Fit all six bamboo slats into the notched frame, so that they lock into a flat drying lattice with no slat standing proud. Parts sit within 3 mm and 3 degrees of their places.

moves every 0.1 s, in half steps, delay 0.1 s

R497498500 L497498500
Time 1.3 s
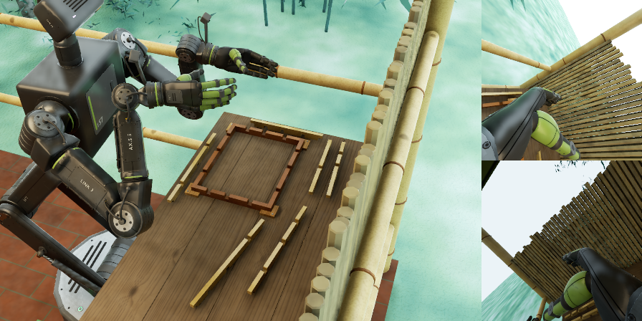C542 R476692546571511569570485431096t515488623i521606624m504606625r487607622l472604602e424752485 L505715593565502424428471438096t515512623i521394624m504394625r487393622l472396602e449778639

R497492500 L497492500
R497478500e500482500 L497478500e501482499
R499462501e500464500 L499462501e500464500
R497450500e501452501 L499448501e503452500
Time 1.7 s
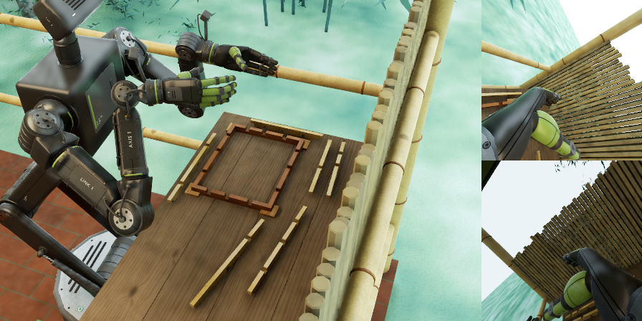C542 R476689546571511570570485431096t515488623i521606624m504606625r487607622l472604602e424750485 L505712593565502424428470438096t515512623i521394624m504394625r487393622l472396602e450776639

R497448500e504450502 L497446500e507450496
R497452500e501456501 L497452500e503456497
R497460500e497462500 L497460500e496462501
R497472500e492472497 L497472500e485472508
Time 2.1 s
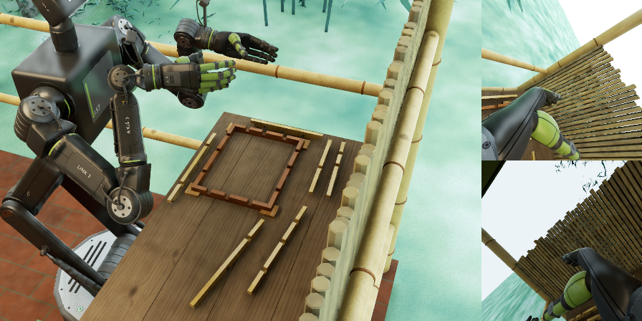C542 R476679546571511569570485431096t515488623i521606624m504606625r487607622l472604602e425740486 L505701593565502424428471438096t515512623i521394624m504394625r487393622l472396602e451766638

R497486500
hold
hold
hold
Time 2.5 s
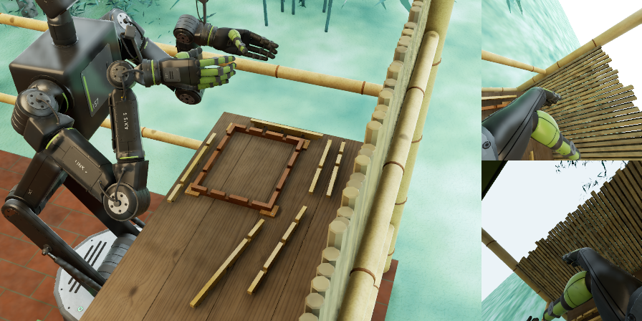C542 R476676546571511569570485431096t515488623i521606624m504606625r487607622l472604602e423737485 L505699593565502424428471438096t515512623i521394624m504394625r487393622l472396602e449762639

hold
B500499498
B501494490
R497498500 B502485477
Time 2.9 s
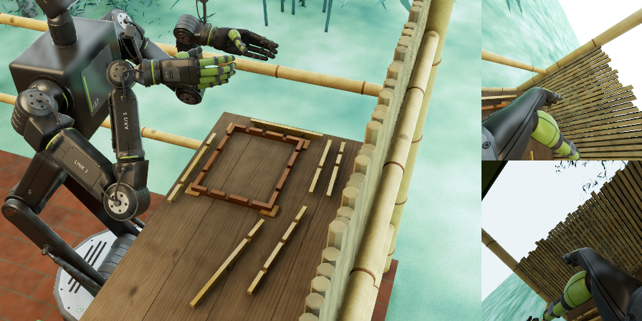C542 R476676545572511569570485430096t515488623i521606624m504606625r487607622l472604602e422736484 L505699592564502423427470439096t515512623i521394624m504394625r487393622l472396602e450762637

B503476462
B504468449
B505462438
B505457431
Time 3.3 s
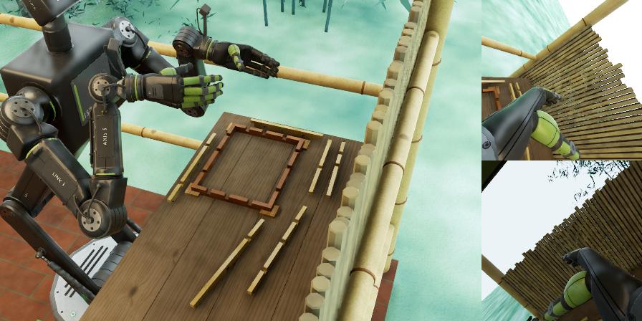C542 R469676522579511560561485422096t515488623i521606624m504606625r487607622l472604602e411737471 L503699565554502416420470448096t515512623i521394624m504394625r487393622l472396602e453762621

B505455428
B504454427
B504456429
B504459435
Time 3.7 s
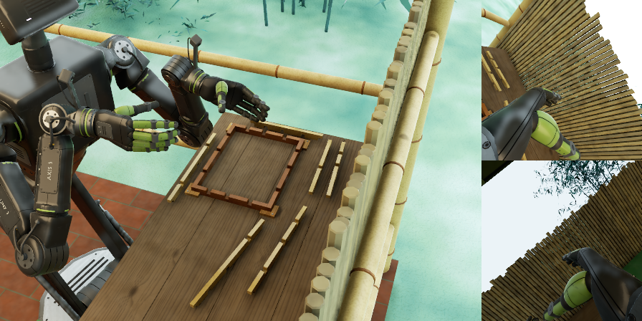C542 R449676483590511541543485411096t515488623i521606624m504606625r487607622l472604602e383736446 L492699517535502406411470466096t515512623i521394624m504394625r487393622l472396602e455762584

B504465444
B503472455
B503481468
B502490483
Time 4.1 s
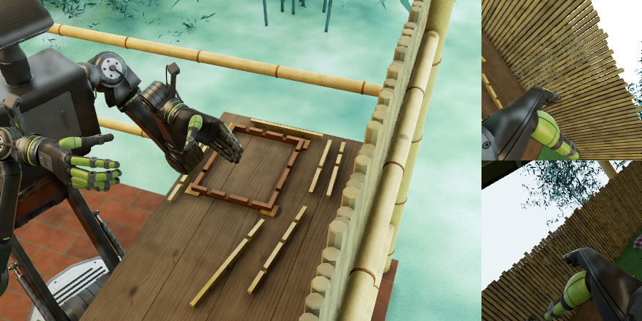C542 R428676457596511527528485405096t515488623i521606624m504606625r487607622l472604602e355736431 L476699484520502402406471480096t515512623i521394624m504394625r487393622l472396602e451762555

hold
hold
hold
hold
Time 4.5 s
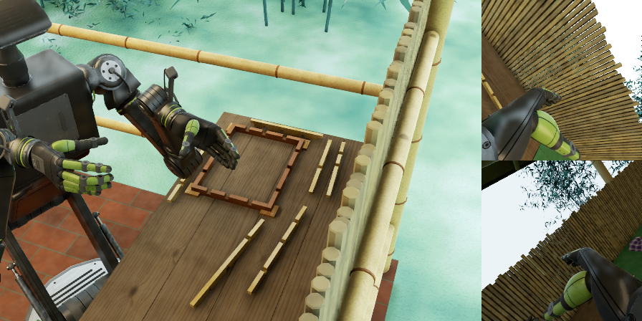C542 R427676456596511525527485405096t515488623i521606624m504606625r487607622l472604602e351736429 L475699483518502402406470482096t515512623i521394624m504394625r487393622l472396602e450762550

hold
hold
hold
hold
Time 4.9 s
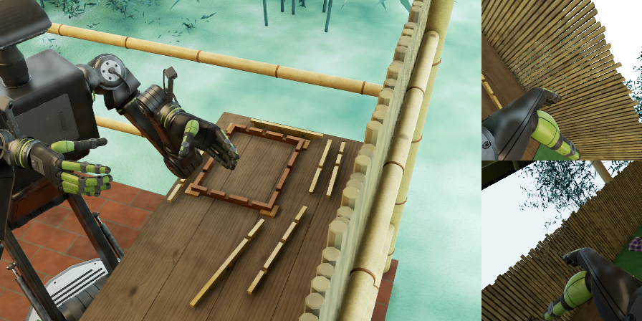C542 R426676455596511525526485405096t515488623i521606624m504606625r487607622l472604602e351737429 L475699482518502402406471482096t515512623i521394624m504394625r487393622l472396602e450762550

hold
hold
Li501500500r500508501l500501501
Li502500500m501500500r500538496l502520507
Lm502500500r502563471l505552499
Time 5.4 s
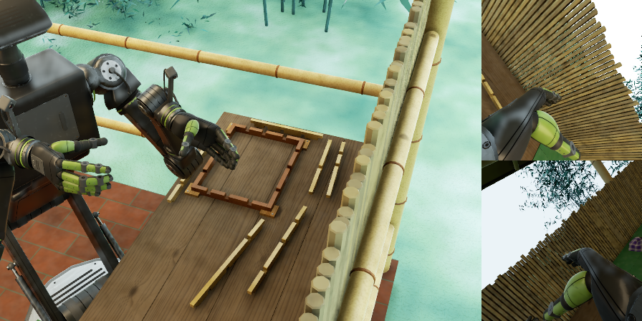C542 R426676456596511525526485405096t515488623i521606624m504606625r487607622l472604602e351737429 L475699482518502402406471482096t515512623i521394624m504394625r487395622l472396602e450762550

Li502500500r502555450l507563471
Lr502528451l505543452
Lr501505472l502514460
Ll501500484
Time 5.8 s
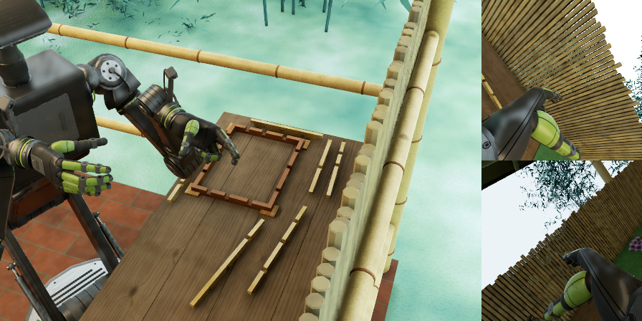C542 R426676456596511525526485405096t515488623i521606624m504606625r487607622l472604602e351737429 L475699482518502402406471482096t515512623i524395624m506394625r489460577l479462579e450762550

Lr500499497l501500498
L501502501503502500500t500489501i500515501m500512500r500500498l500500497
L505512503510506502500t500488501
L514526506520510504500t500487501i500513500m500512500
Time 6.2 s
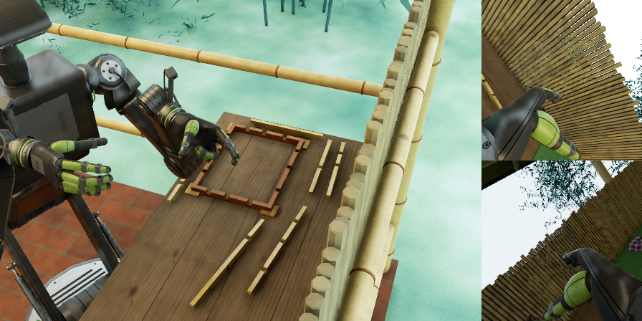C542 R426676456596511525526485405096t515488623i521606624m504606625r487607622l472604602e351737429 L475699482518503402406471482096t515510624i524398625m506396625r490459567l479462562e450762550

L522538510528516504500t500488500i500510500m500512500
L526546511535520506500t500487500i500512500m500512500l501500500
L529550512539522505500t500488500i500512500m500512500
L531550510542524502500t500489500i500511500m500512500
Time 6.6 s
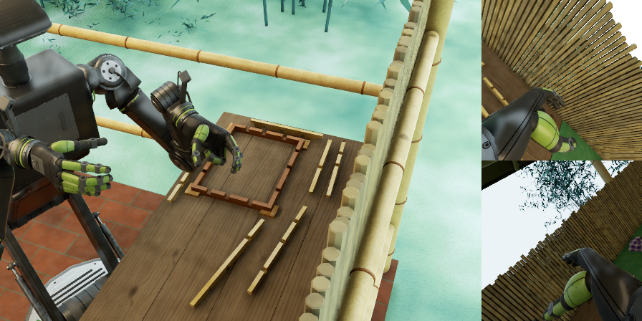C542 R426676456596511525526485405096t515488623i521606624m504606625r487607622l472604602e351737429 L479708483507523403405470487063t515493624i524416626m506413625r490460566l478461560e454761556

L531552510542524502500t500490500i500512500m500512500
L529552509544524501500t500490500i500507500m501512500e532472533
L528552507544524498500t500491500i500506500m501505500e531468529
L531552507543522497500t500497500i500503500m500505500e527470524
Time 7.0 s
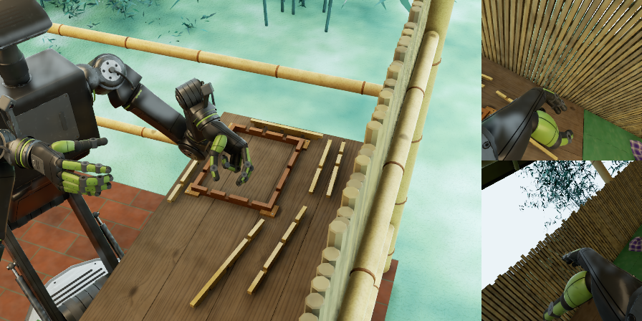C542 R427676456596511525526485405096t515488623i521606624m504606625r487607622l472604602e351737429 L486721485490552415404472495036t515480624i524430626m506428625r490460566l479461560e460756563

L529552506541522495500t500497500e526468523
L527550506541524492500t500497499i500503499m500503499e531458529
L527552506540524491500t501486496i499507498m500507497r500500498l500499498e530458524
L527554506540522491500t500496499i500502499m500502499r501500500l500500499
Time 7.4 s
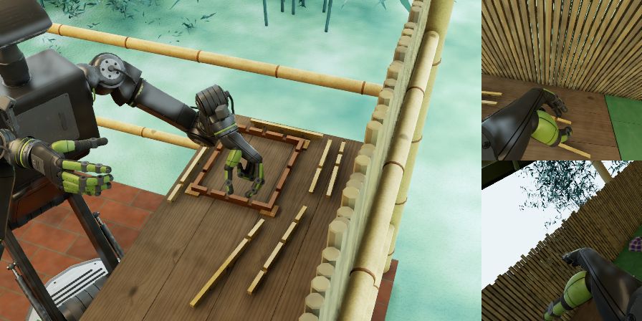C542 R427676456596511525526485405096t515488623i521606624m504606625r487607622l472604602e350736429 L492734487479576438403476503027t515475624i524433625m506433625r490460566l479461560e466748569

L527554506540522488500t501490498i499505499m500505499r500500498l500500498
L527552503540524485500t499506502i500496501m500497502r500500501l500500501
L525554504540524485500
L524556503539524484500m500496501
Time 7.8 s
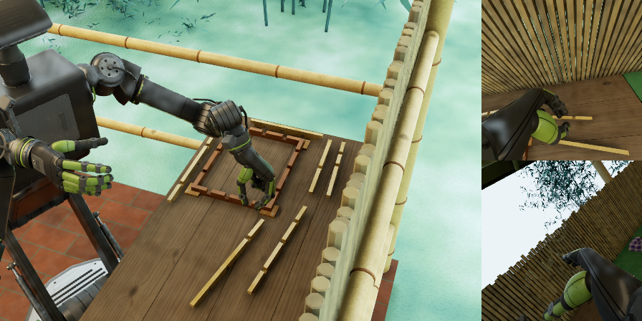C542 R427676456596511525526485405096t515488623i521606624m504606625r487607622l472604602e351736429 L499747490478592468403481514014t516466623i523438624m506437624r490460565l479461558e470742569

L524556503538524482500
L522558504536524481500
L522560504537522478500
L522564504535522476500
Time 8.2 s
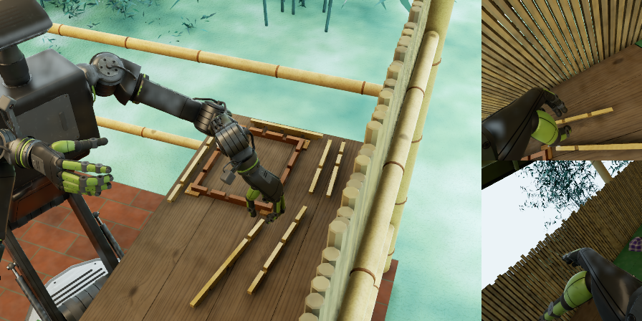C542 R427676456596511525526485405096t515488623i521606624m504606625r487607622l472604602e351736429 L506762492489599503405489528025t515473624i523434625m506433625r490460566l478461559e471740566

L521564505535524476500
L521566505532524476500
L520566504530522476500
L515564505525518477500
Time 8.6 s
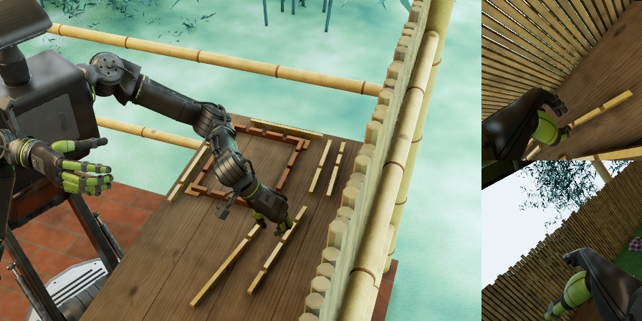C542 R427676456596511525526485405096t515488623i521606624m504606625r487607622l472604602e351736429 L511775493506596527409495541025t515473624i523434625m506433625r490460566l478461559e470741565

L510558505519514483500
L507546505513510488500
L504530502
L501516501502502496500
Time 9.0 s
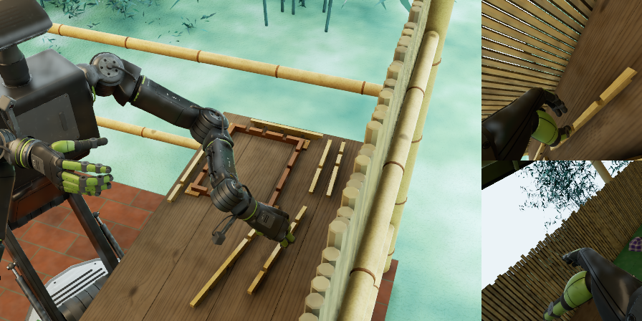C542 R427676456596511525526485405096t515488623i521606624m504606625r487607622l472604602e351736429 L515787495522589540413499550025t515473624i523434625m506433625r490460566l478461559e468744564

L497506500
hold
hold
hold
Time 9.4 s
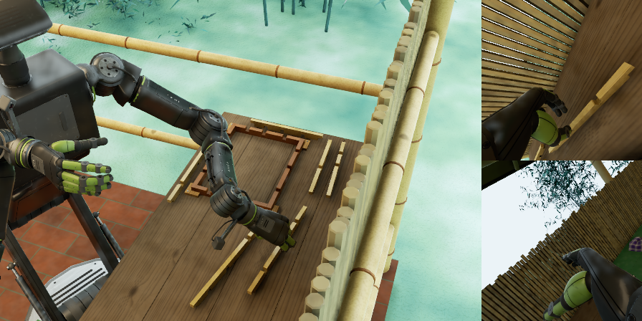C542 R427676456596511525526485405096t515488623i521606624m504606625r487607622l472604602e351736429 L515790495524588540414500551025t515473624i523434625m506433625r490460566l478461559e468745564

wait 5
L496494501
hold
hold
hold
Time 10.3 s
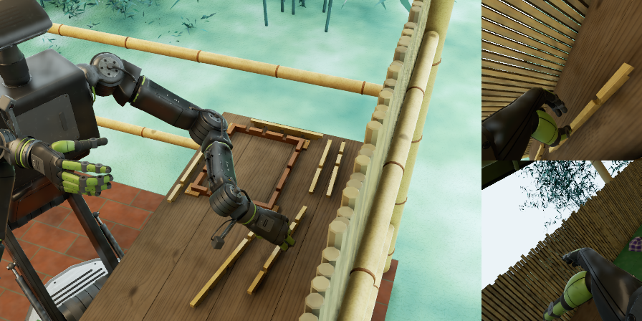C542 R427676456596511525526485405096t515488623i521606624m504606625r487607622l472604602e351736429 L515790495524588540414500551025t515473624i523434625m506433625r490460566l478461559e468745564

L498508510
L498520515
L498532513
L498536507500498500500
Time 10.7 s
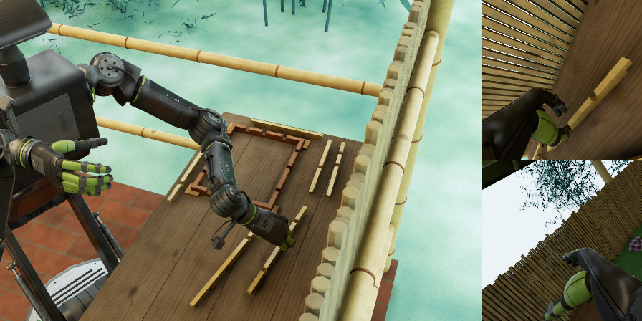C542 R427676456596511525526485405096t515488623i521606624m504606625r487607622l472604602e351736429 L515793497524588540414500551025t515473624i523434625m506433625r490460566l478461559e467746565

L497530503
L497520500
L497508500
hold
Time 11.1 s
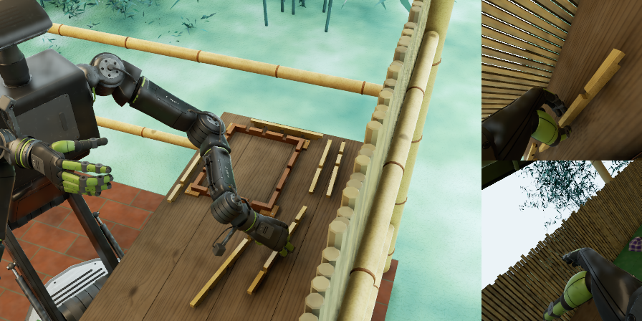C542 R427676456596511525526485405096t515488623i521606624m504606625r487607622l472604602e351736429 L515799497523588540414500550025t515473624i523434625m506433625r490460566l478461559e466748565

hold
Lt500495500i500510500m500510500
hold
Lt500495500i500505500m500505500
Lt500496500i500503500m500503500
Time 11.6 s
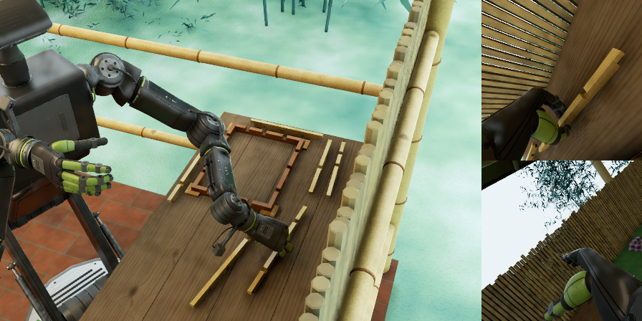C542 R427676456596511525526485405096t515488623i521606624m504606625r487607622l472604602e351736429 L515799497523588540414500550015t515470624i524440626m506440625r490460566l478461559e466749565

Lt500496500
Lt500496500
Lt501493498i499504498m500503498
Lt503479492i498511496m499510495r500500498l501500498
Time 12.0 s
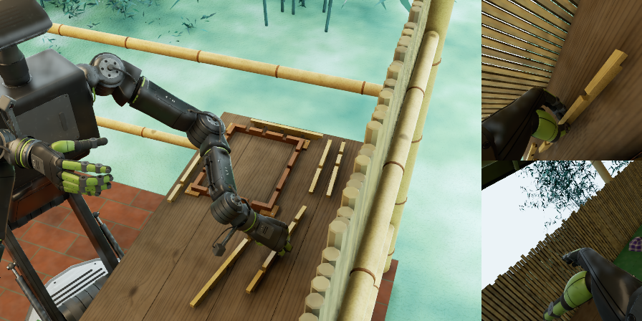C542 R426676456596511525526485405096t515488623i521606624m504606625r487607622l472604602e351736429 L515799497523588540413500550010t515467625i524442626m506442626r490460566l478461559e466749565

Lt504470486i497515493m499515492r500500497
Lt503473488i498514494m499513493l501500497
Li497515494m499514493r500500497
Lt503475490i497514495r500500497l501500498
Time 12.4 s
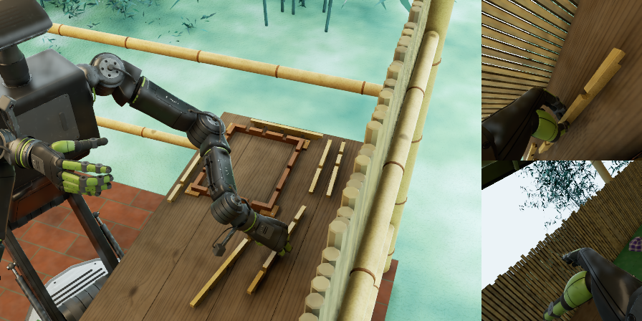C542 R427676456596511525526485405096t515488623i521606624m504606625r487607622l472604602e351736429 L515799497523588540413500550006t515464624i524443625m507443625r490460563l479461557e466749565

Lt502477490i497513495m498513494l500500498
Ll502503502
Lm498512494
hold
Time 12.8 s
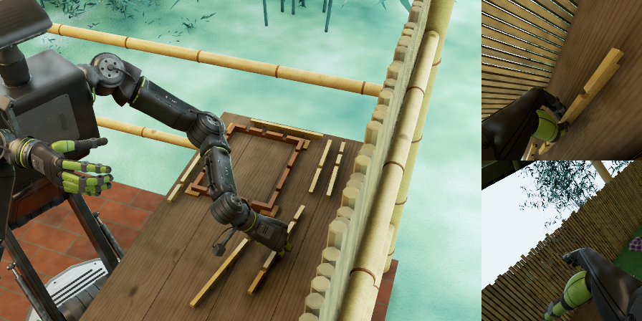C542 R427676456596511525526485405096t515488623i521606624m504606625r487607622l472604602e351736429 L515799497523588540414500550006t515465624i523443625m506443625r490460561l480463557e466749565

Ll502502503
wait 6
L497480500
L497460505
L497442527
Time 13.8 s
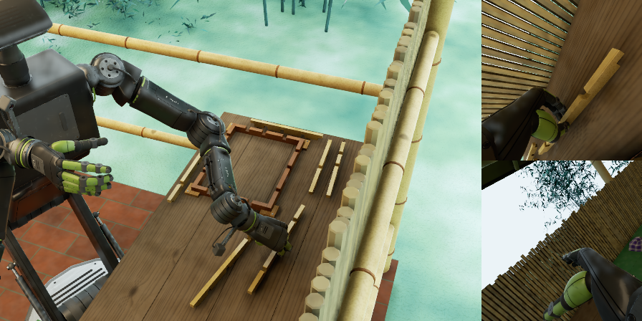C542 R427676456596511525526485405096t515488623i521606624m504606625r487607622l472604602e351736429 L514798497523588540414500550006t515465624i523443625m506443625r490460561l481465560e466748565

L497436551500498500500
L497442578
L496456598500496500500
L496468606500494500500
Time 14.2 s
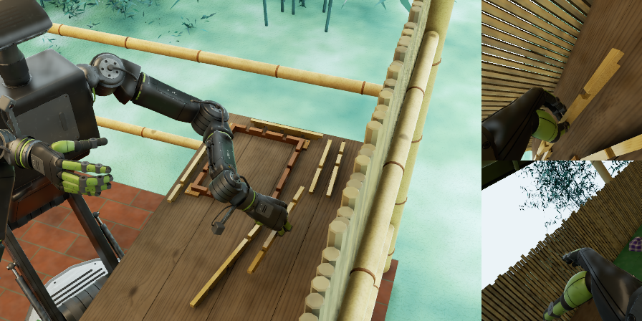C542 R426676456596511525526485405096t515488623i521606624m504606625r487607622l472604602e351736429 L514785510524588540413501549006t515465624i523443625m506443625r490460561l481465560e469742581

L494476607
L494482607500496500500e493448600
L495486609500494500500e489436599
L495490609500494500500
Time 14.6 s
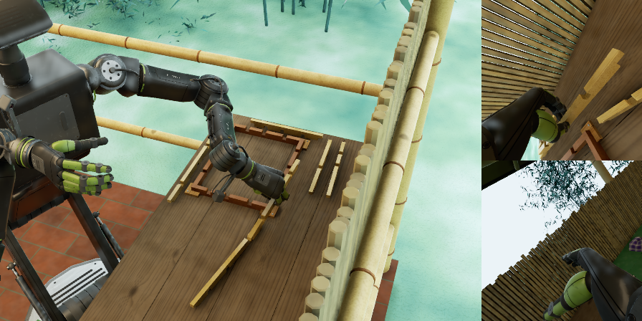C542 R427676456596511525526485405096t515488623i521606624m504606625r487607622l472604602e351737429 L514781530523589541412501547006t515465624i523443625m506443625r490460561l481465560e468735598

L495496609500496500500
L495502609499496499500
L494504607500496497500
L494512602501496499500
